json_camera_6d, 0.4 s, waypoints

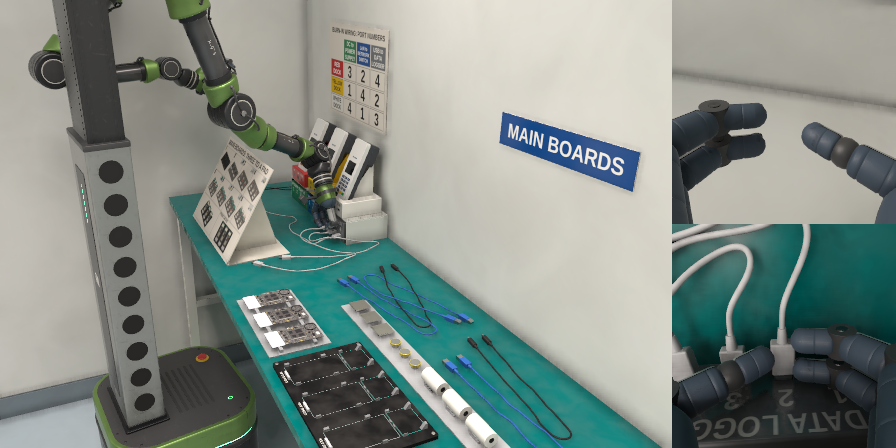R -34 15 1920, -1 90 43, -47 -39 79, 11, tips 0 -15 129, 12 13 130, -12 13 131. L -342 -517 2049, 82 -38 43, 16 87 47, 23, tips 0 20 130, 12 -20 130, -12 -19 130. Base. Camera 1557, 0 -93 -38
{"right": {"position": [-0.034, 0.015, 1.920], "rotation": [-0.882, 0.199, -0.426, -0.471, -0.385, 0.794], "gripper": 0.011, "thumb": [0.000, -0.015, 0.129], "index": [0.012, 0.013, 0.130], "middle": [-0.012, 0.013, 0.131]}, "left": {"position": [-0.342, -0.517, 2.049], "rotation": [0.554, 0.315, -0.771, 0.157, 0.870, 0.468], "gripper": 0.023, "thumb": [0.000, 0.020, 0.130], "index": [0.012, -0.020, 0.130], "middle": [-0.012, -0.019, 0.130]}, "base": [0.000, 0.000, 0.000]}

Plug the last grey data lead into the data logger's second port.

{"right": {"position": [-0.033, 0.019, 1.921], "rotation": [-0.884, 0.249, -0.395, -0.462, -0.337, 0.821], "gripper": 0.013, "thumb": [0.000, -0.017, 0.129], "index": [0.012, 0.015, 0.130], "middle": [-0.012, 0.014, 0.131]}, "left": {"position": [-0.341, -0.517, 2.050], "rotation": [0.554, 0.315, -0.770, 0.157, 0.870, 0.468], "gripper": 0.023, "thumb": [0.000, 0.020, 0.129], "index": [0.012, -0.020, 0.130], "middle": [-0.012, -0.019, 0.130]}, "base": [0.000, 0.000, 0.000]}
